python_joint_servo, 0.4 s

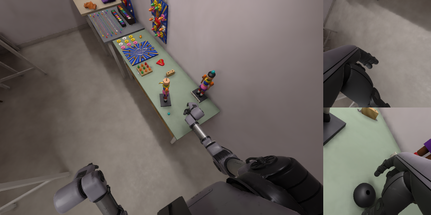R joints -5 12 78 -14 -42 46, 429 -417 44, 1 0 -100, 84 -55 1, 51, tips 15 1 124, 24 91 125, 5 43 74, -11 40 66, -27 37 60. L joints -15 3 140 -10 -108 -12, 276 329 274, -34 28 -90, -93 1 36, 96, tips 15 12 123, 26 -105 124, 5 -106 125, -16 -106 122, -40 -102 103. Torso joints 625. Base. Head -28 66. Camera 213 -28 935, 36 -19 -91, -47 -88 0
right.servo_j([-0.092, 0.214, 1.359, -0.247, -0.739, 0.799])
right.gripper.move(0.051)
right.move_thumb(0.015, 0.001, 0.124)
right.move_index(0.024, 0.091, 0.125)
right.move_middle(0.005, 0.043, 0.074)
right.move_ring(-0.011, 0.040, 0.066)
right.move_little(-0.027, 0.037, 0.060)
left.servo_j([-0.257, 0.052, 2.435, -0.178, -1.881, -0.210])
left.gripper.move(0.096)
left.move_thumb(0.015, 0.012, 0.123)
left.move_index(0.026, -0.105, 0.124)
left.move_middle(0.005, -0.106, 0.125)
left.move_ring(-0.016, -0.106, 0.122)
left.move_little(-0.040, -0.102, 0.103)
torso.move(0.625)
base.move(0.000, 0.000, 0.000)
head.move(-0.487, 1.150)

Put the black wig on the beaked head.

right.servo_j([-0.063, 0.202, 1.258, -0.281, -0.669, 0.825])
right.gripper.move(0.043)
right.move_thumb(0.015, 0.007, 0.120)
right.move_index(0.024, 0.086, 0.121)
right.move_middle(0.005, 0.044, 0.074)
right.move_little(-0.027, 0.038, 0.059)
